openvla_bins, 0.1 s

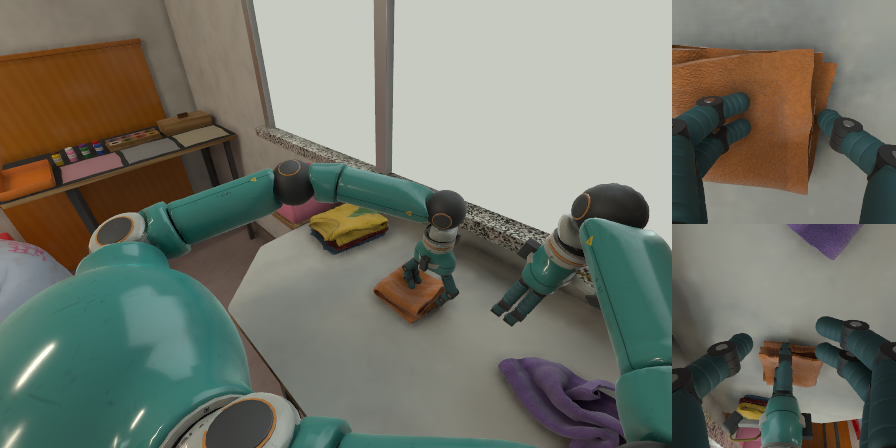R 310 133 590, -9 62 78, -69 53 -50, 49, tips 0 -33 145, 12 32 146, -12 33 146. L 207 150 764, 4 75 66, 65 48 -59, 53, tips 0 35 145, 12 -34 146, -12 -34 146. Base. Camera 598, -8 -83 -56

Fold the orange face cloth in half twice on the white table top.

128 128 128 128 128 128 100 128 128 128 128 128 128 128 128 128 127 128 129 128 128 128 103 128 127 128 128 129 128 128 129 128 128 128 128
